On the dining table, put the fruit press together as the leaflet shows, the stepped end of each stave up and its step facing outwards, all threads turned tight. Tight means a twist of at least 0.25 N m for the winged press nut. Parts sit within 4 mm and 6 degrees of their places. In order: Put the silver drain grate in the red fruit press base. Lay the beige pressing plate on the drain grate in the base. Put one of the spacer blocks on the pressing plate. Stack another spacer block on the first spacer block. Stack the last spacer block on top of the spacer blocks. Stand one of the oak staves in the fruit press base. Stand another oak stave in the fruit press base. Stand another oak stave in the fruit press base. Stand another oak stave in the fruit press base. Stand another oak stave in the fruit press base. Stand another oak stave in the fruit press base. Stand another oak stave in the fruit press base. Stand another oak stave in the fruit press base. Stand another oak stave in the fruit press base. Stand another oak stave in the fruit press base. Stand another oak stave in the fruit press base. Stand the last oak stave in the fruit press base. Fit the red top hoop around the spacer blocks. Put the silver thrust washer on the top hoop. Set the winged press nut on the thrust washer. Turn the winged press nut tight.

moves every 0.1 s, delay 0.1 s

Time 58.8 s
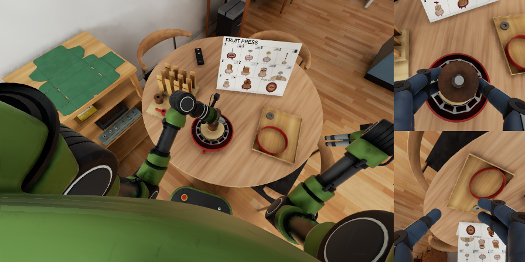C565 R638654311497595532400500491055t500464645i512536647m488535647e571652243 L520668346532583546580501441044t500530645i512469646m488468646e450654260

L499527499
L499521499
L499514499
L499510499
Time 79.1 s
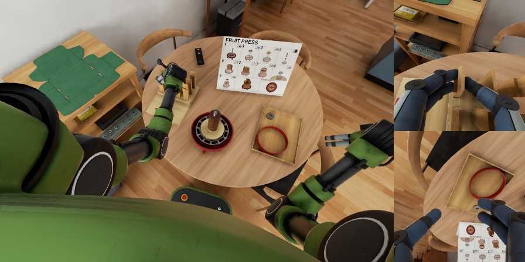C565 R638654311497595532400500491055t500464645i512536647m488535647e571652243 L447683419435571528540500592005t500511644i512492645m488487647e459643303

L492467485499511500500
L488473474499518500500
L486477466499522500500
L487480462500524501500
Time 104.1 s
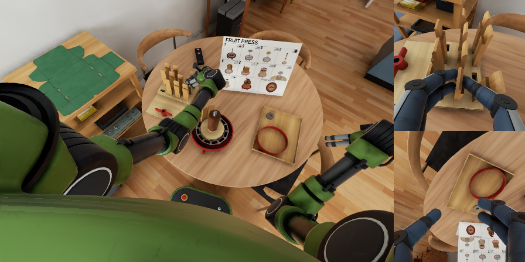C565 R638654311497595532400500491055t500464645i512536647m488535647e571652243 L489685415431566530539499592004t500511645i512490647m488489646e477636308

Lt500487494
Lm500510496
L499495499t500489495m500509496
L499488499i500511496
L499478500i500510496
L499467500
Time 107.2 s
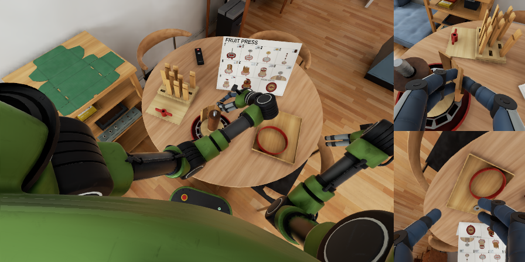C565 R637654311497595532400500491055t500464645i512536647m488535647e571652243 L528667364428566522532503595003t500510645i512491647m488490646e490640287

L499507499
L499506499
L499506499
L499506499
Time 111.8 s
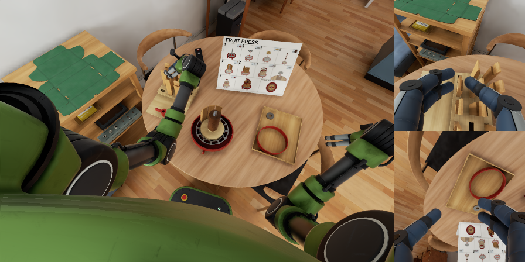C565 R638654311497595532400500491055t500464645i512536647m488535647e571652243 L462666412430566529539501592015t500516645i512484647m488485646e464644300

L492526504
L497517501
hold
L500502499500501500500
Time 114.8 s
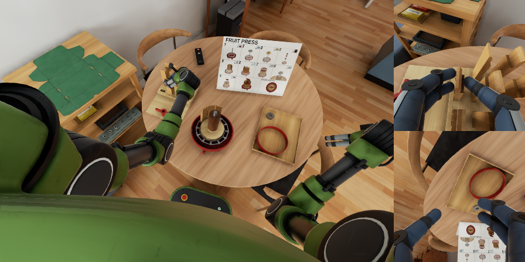C565 R638654311497595532400500491055t500464645i512536647m488535647e571652243 L460685414430565530539500592010t500514645i512487647m488486646e463645299

Lt500494498i500506498m500504499
Lt500488494i500510495m500509496
Lt500485492i500513494m500512495
Lt500487494i500511496m500511496
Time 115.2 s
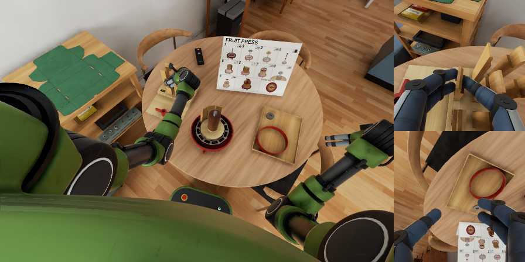C565 R638654311497595532400500491055t500464645i512536647m488535647e571652243 L459686414430565530539500592003t500510644i512490646m488489646e463645299

Lt500487494i500512495m500511496
Lt500486493m500512495
L500494499
L500486499
L500474499t500487494
L499462499
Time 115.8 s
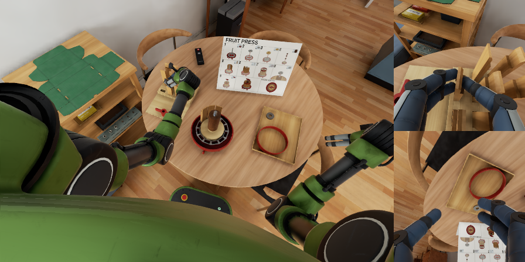C565 R638654311497595532400500491055t500464645i512536647m488535647e571652243 L460683414430565530539500592003t500510644i512490646m488489646e463645299

L499451499
L499442499
L499436500
L499432500
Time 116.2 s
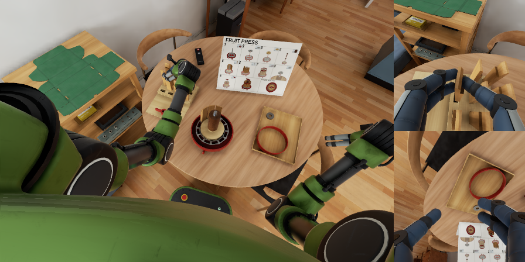C565 R638654311497595532400500491055t500464645i512536647m488535647e571652243 L460667414431566530539500592003t500510644i512490646m488489646e464644300

L505433500500501500500
L515437498500502500500
L531448497499504500500
L546460494499506501500
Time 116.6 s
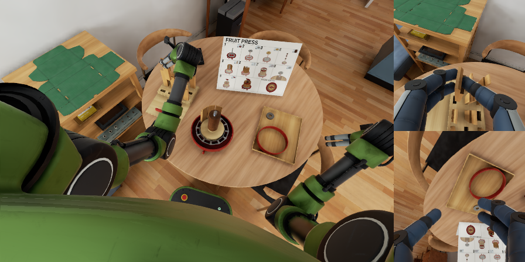C565 R638654311497595532400500491055t500464645i512536647m488535647e571652243 L462646414431566531541499591003t500510644i512490646m488489646e467641305

L558473491499507501500
L564483486500508501500
L566490482500508500500
L566496478500508500500
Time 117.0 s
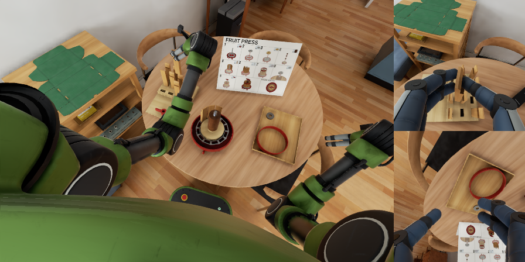C565 R638654311497595532400500491055t500464645i512536647m488535647e571652243 L481637411433565536548501588003t500510644i512490646m488489646e475638306

L564500475499508500500
L562505472499508500500
L560509468499508500500
L557513465500508500500
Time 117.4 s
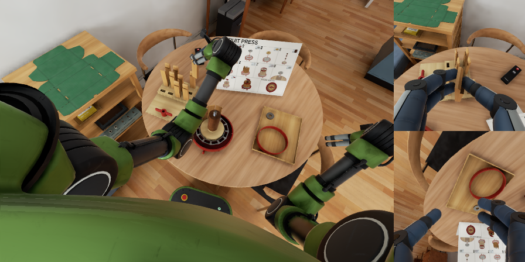C565 R638654311497595532400500491055t500464645i512536647m488535647e571652243 L503637403437565542556501583003t500510644i512490646m488489646e482638302

L555517462500508500500
L551520459500508500500
L548524456499508500500
L544527454499508500500
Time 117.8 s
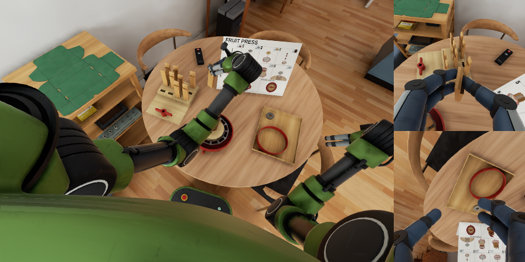C565 R638654311497595532400500491055t500464645i512536647m488535647e571652243 L520642392440565547563502578003t500510644i512490646m488489646e486639296

L540529452499508500500
L535532450499508500500
L528533450500508500500
L520534452500507500500t500488495
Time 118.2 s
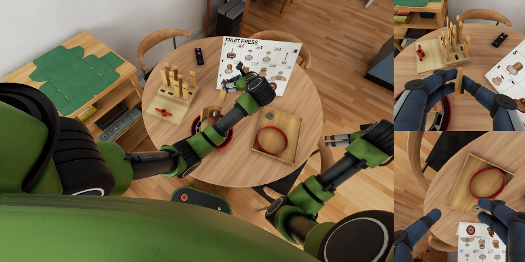C565 R638654311497595532400500491055t500464645i512536647m488535647e571652243 L536653375445565552571503571003t500510644i512490646m488489646e486643285

L510530457500506500500
L498526465499505500500
L489521473
L484516480
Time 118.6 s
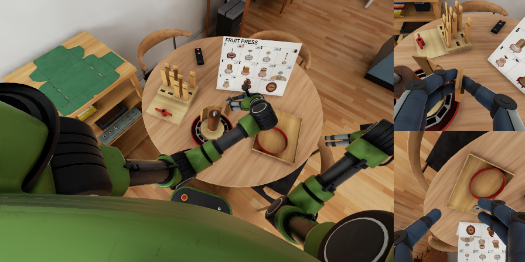C565 R637654311497595532400500491055t500464645i512536647m488535647e571652243 L539663361449565556575503566003t500510644i512490646m488490646e480647277

L486510487500500500500
L491505493
hold
hold
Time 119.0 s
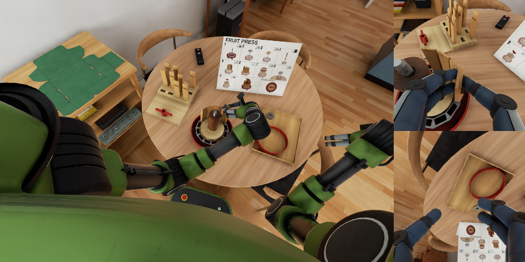C565 R638654311497595532400500491055t500464645i512536647m488535647e571652243 L536667357449565556576503565003t500510644i512491646m488490646e476649275

Lt500489495i500511495m500511495
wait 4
L498499499
hold
hold
hold
L499500500
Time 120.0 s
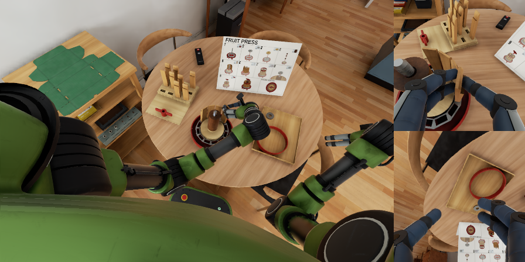C565 R638654311497595532400500491055t500464645i512536647m488535647e571652243 L535667357449565556576503565003t500510644i512491646m488490646e476649274

L499502500
L499504500500499500500
L498505500
L498506500500498500500
L498506500
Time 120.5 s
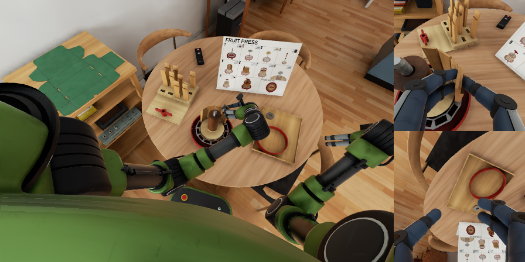C565 R638654311497595532400500491055t500464645i512536647m488535647e571652243 L535668357448565556575504566003t500510644i512491646m488490646e476649275

L499506499
L499506499
L499506499
L499506499
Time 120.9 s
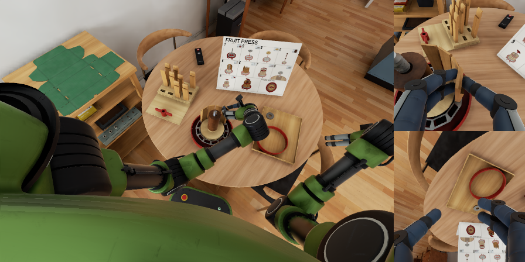C565 R638654311497595532400500491055t500464645i512536647m488535647e571652243 L535671357448565555574504567003t500510644i512491646m488490646e476649275

L499506499
L499506499
L499506499
L498506499
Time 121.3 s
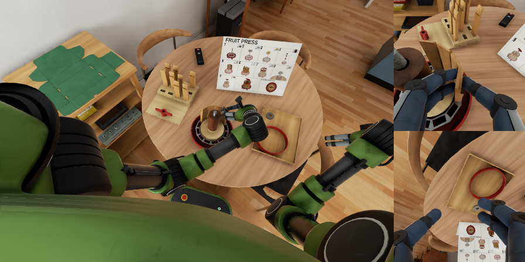C565 R638654311497595532400500491055t500464645i512536647m488535647e571652243 L535673357448565555574504567003t500510644i512491646m488490646e476649274

L498506500
L498506500
L499505500
L499505499
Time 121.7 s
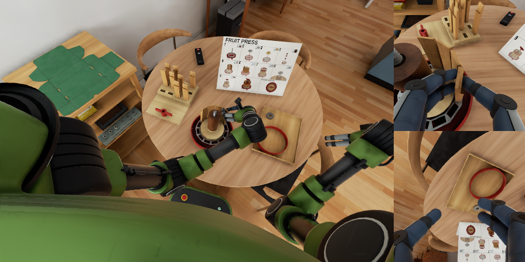C565 R638654311497595532400500491055t500464645i512536647m488535647e571652243 L535675357448565555574504567003t500510644i512491646m488490646e475649274

L499504499
hold
hold
L499502499t500491496i500509496m500509496
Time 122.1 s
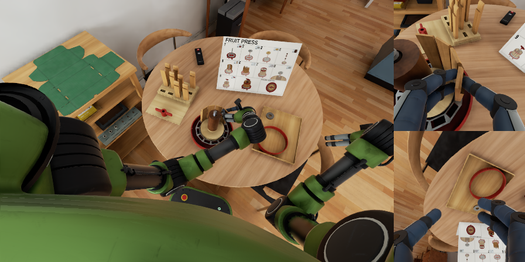C565 R638654311497595532400500491055t500464645i512536647m488535647e571652243 L535676357448565555574503567003t500510644i512491646m488490646e475649274

Lt500497499i500503499m500503499
Lt500501500i500499500m500499500
Lt500502500i500498500m500498500
L498499500t500503500i500497500m500497500
L498496500
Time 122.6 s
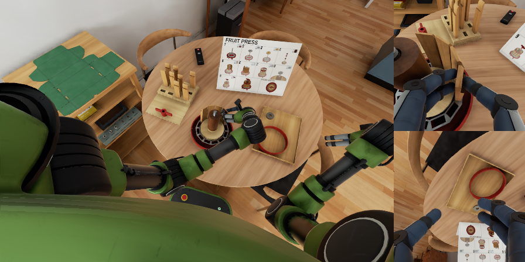C565 R638654312497595532400500491055t500464645i512536647m488535647e571652243 L535677357448565555574504567007t500512645i512489646m488488646e475649274

L498489499
L499480499t500502500i500498500
L499468501i500498500m500499500
L498459505500499500500t500502501m500499501
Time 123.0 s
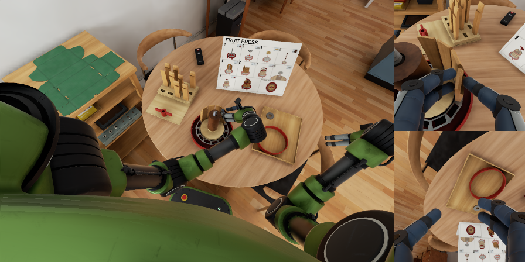C565 R638654311497595532400500491055t500464645i512536647m488535647e571652243 L535673357448565555574504567011t500515645i512486646m488486646e476649274

L491456518500497500500
L484458533500495500500i500499500
L476463546501494500500
L470469553501493500500
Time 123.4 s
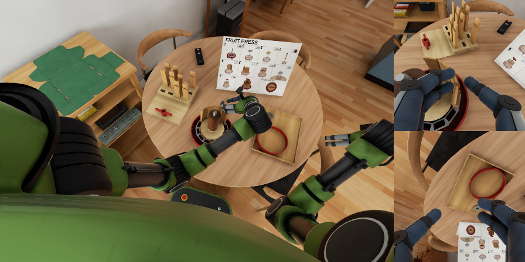C565 R638654311497595532400500491055t500464645i512536647m488535647e571652243 L532659364446565553572504569014t500516646i512485646m488485647e480647280

L465474555501493499500
L462478555501493499500
L458483554501493499500m500499500
L456487553501493500500
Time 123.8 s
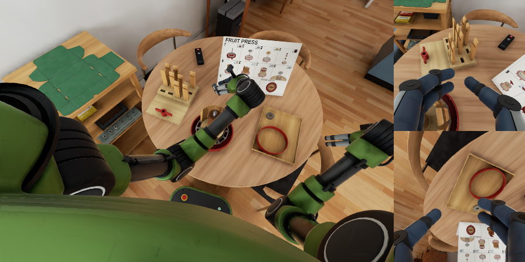C565 R637654311497595532400500491055t500464645i512536647m488535647e571652243 L521651382442565549566502575014t500516646i512485646m488485647e481644289

L453492551501494500500
L451495550500494500500
L448499547500494499500
L446502546501493499500
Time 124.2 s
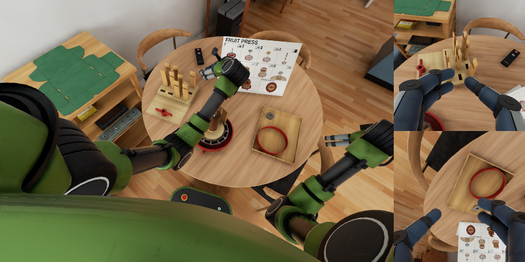C565 R638654311497595532400500491055t500464645i512536647m488535647e571652243 L505648400438565544560502580015t500516646i512485646m488484647e478641298

L445506543501493499500
L443509540501493500500
L442513537501493500500
L441516535501494500500
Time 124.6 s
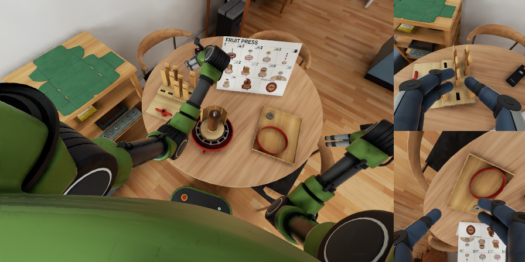C565 R638654311497595532400500491055t500464645i512536647m488535647e571652243 L487650414435565539553502585015t500516646i512485646m488484647e473639306

L441520532501494499500
L441523529501494499500
L444527525501494499500
L447530520501494500500
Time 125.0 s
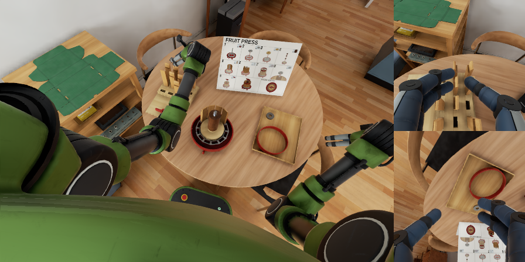C565 R638654311497595532400500491055t500464645i512536647m488535647e571652243 L468657425433566535546501589015t500516646i512485646m488484647e467637311

L456532514501494500500
L465531510501495500500
L478529505
L488526502
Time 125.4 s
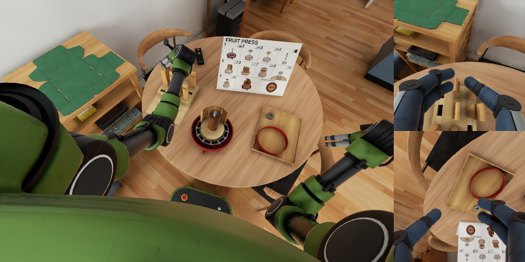C565 R638654311497595532400500491055t500464645i512536647m488535647e571652243 L455667430431565531541500591015t500516646i512485646m488484647e464636313

L496518499
hold
hold
hold
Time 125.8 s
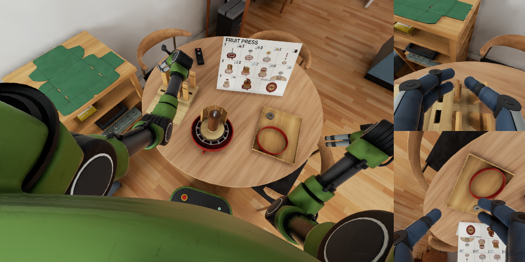C565 R638654311497595532400500491055t500464645i512536647m488535647e571652243 L452674431431565530540500592015t500516646i512485646m488484647e463636313

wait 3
L500499499
hold
hold
L500503498500499500500t500501500
L500508498
L500512498
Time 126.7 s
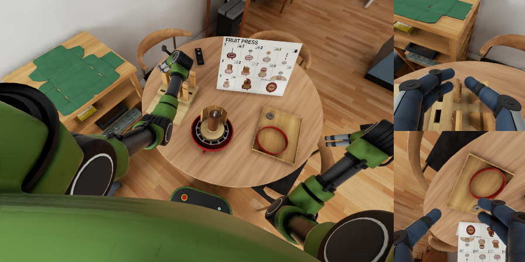C565 R638654311497595532400500491055t500464645i512536647m488535647e571652243 L452675431430565530539500592015t500517646i512485646m488484647e463636313

L500512498
L499513498
L499513499
L500513499
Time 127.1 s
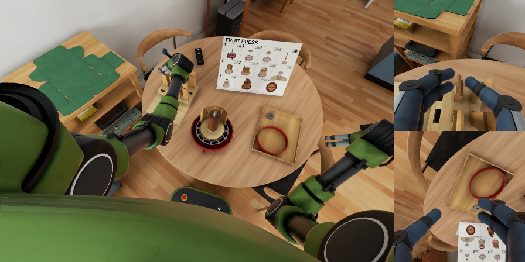C565 R638654311497595532400500491055t500464645i512536647m488535647e571652243 L452679430430565530539500592016t500517646i512485646m488484647e463636313

L500513500
L500512500
L500512500
hold
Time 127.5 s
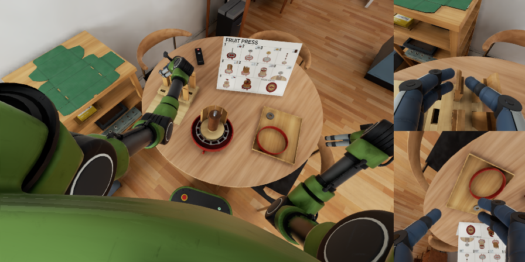C565 R638654311497595532400500491055t500464645i512536647m488535647e571652243 L452684431430565529539500592016t500517646i512485646m488484647e463636314

hold
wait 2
L499500499t500495500i500505500m500506500
L499501499
Lt500495500
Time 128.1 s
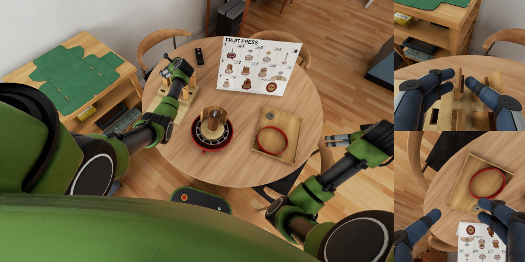C565 R638654311497595532400500491055t500464645i512536647m488535647e571652243 L452685431430565530539500592011t500515646i512486647m488486647e463635315

Lt500496499m500503499
Lt500491496i500506498m500507497
Lt500487494i500510496m500511495
Lt500489495i500509496m500510496
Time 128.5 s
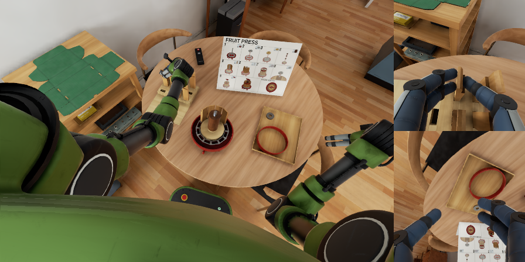C565 R638654311497595532400500491055t500464645i512536647m488535647e571652243 L452686431430565530539500592004t500511645i512490646m488490646e463635315

hold
Lt500489495m500510496
Li500509496
L500494499
L499485499
L499474499
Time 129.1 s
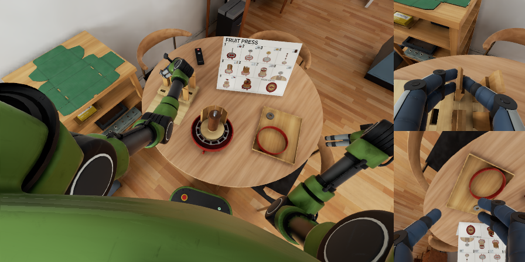C565 R638654311497595532400500491055t500464645i512536647m488535647e571652243 L452685431430565530539500592003t500510645i512490646m488490646e463636314

L499463499
L499452499
L500443499
L500436499
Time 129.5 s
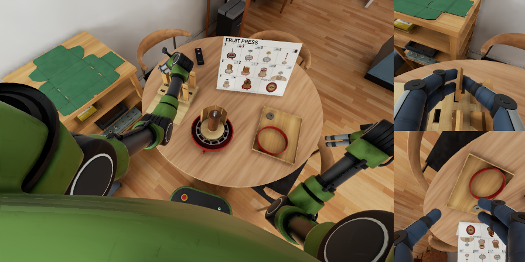C565 R638654311497595532400500491055t500464645i512536647m488535647e571652243 L452673431431565530539500592003t500510644i512490646m488490646e463636313

L500432499
L505434498500501500500
L514439495500504500500
L530452491499507500500
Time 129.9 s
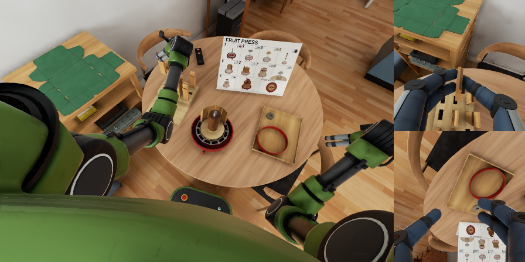C565 R638654311497595532400500491055t500464645i512536647m488535647e571652243 L453651430431566530540500592003t500510644i512490646m488490646e464635316

L546467486499510501500
L557481481499512501500
L562491477500512501500
L563495474500513500500
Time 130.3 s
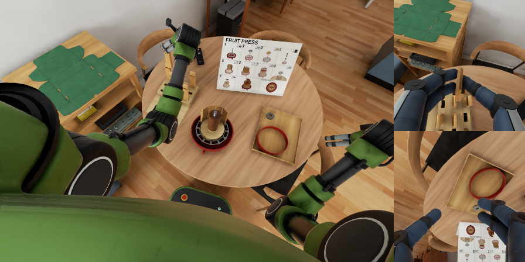C565 R638654311497595532400500491055t500464645i512536647m488535647e571652243 L468640426434565538551501586003t500510644i512490646m488490646e470635313

L563498472500513500500
L562500470499513500500
L561501469500513500500
L559503467500513500500
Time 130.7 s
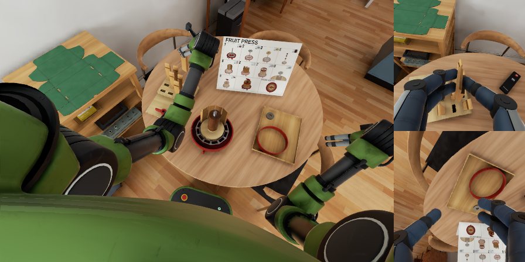C565 R638654311497595532400500491055t500464645i512536647m488535647e571652243 L489639417441565547563501578003t500510644i512490646m488490646e475638306

L558504466500513500500
L557505464499513500500
L556506462499513500500
L555507459499513500500
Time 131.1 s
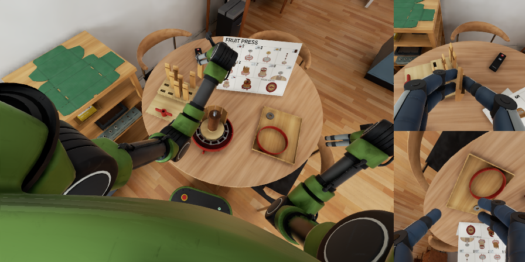C565 R638654311497595532400500491055t500464645i512536647m488535647e571652243 L507641408447565555573501569003t500510644i512490646m488490646e478640301

L553508457500513500500
L551509455500513500500
L548510454500514500500
L546512452499514500500
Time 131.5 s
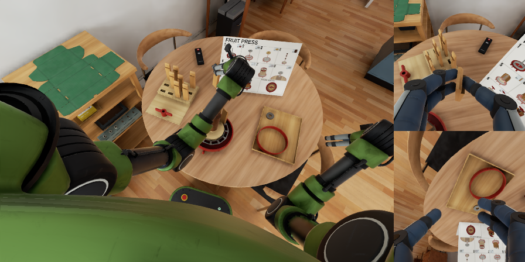C565 R638654311497595532400500491055t500464645i512536647m488535647e571652243 L528644392457565563583502555003t500510644i512490646m488490646e481643291

L543513450499513500500
L539515447500513500500
L535517444500513500500
L529520442500513500500
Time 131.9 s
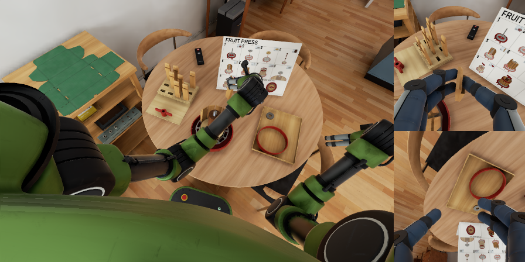C565 R638654311497595532400500491055t500464645i512536647m488535647e571652243 L543649376467565568591503542003t500510644i512490646m488490646e481646282

L521523440500513500500
L507526443500513500500
L492528450499512500500
L480527462499510500500
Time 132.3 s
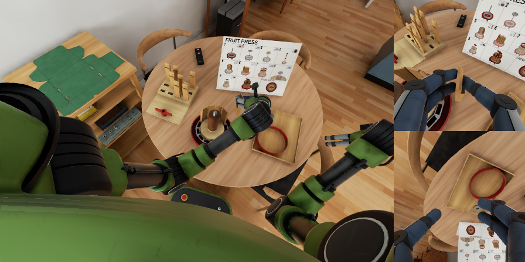C565 R638654311497595532400500491055t500464645i512536647m488535647e571652243 L550657357478565573596503527003t500510644i512490646m488490646e472651272

L472524476499507500500
L471519487500505500500i500510496m500511496
L474514494
L481510496
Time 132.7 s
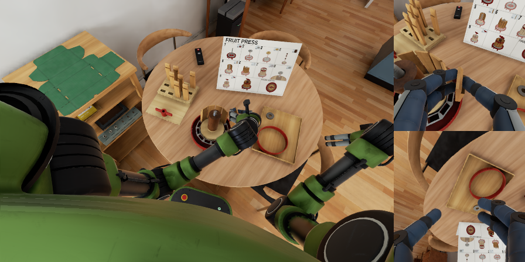C565 R638654311497595532400500491055t500464645i512536647m488535647e571652243 L543664349483565574598503519003t500510644i512490646m488490646e462653267

L489505498
hold
hold
Lt500490496i500509496m500510495
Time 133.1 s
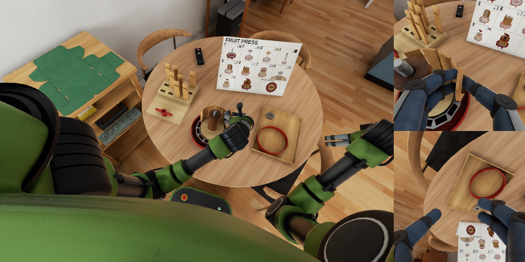C565 R638654311497595532400500491055t500464645i512536647m488535647e571652243 L539667348484565574598503518003t500510644i512490646m488490646e457654264

hold
hold
L498501499
L497503499500501500500
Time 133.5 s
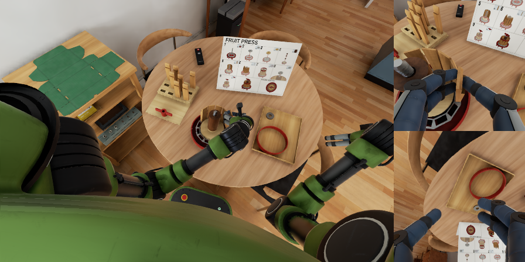C565 R638654311497595532400500491055t500464645i512536647m488535647e571652243 L538667348484565574598503518003t500510645i512490646m488491646e457654264

L497505499
L497506499499502500500
L498506499
L498506499
